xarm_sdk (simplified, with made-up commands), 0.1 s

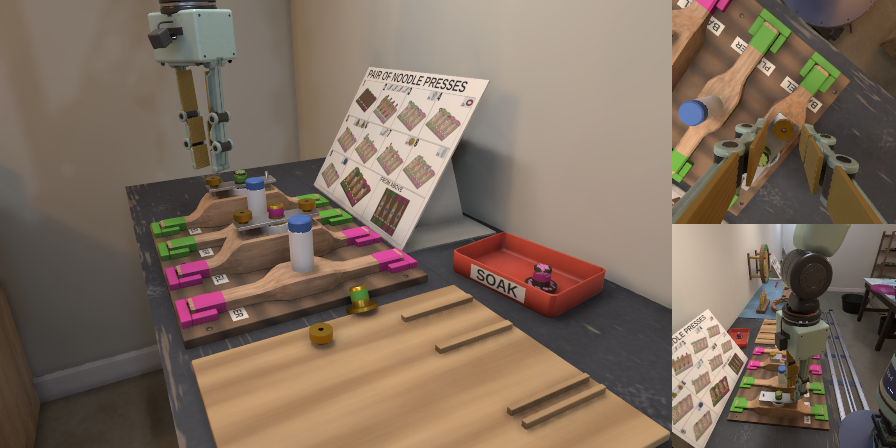R 547 176 128, 0 0 -100, -50 87 0, 41. Camera 398 -697 329, 38 85 -37, 90 -42 -3
arm.set_servo_cartesian([546.6, 176.0, 127.9, -179.7, 0.1, -149.9])
arm.set_gripper_position(198)

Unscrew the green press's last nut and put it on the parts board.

arm.set_servo_cartesian([547.7, 176.7, 104.9, -179.9, 0.2, -149.8])
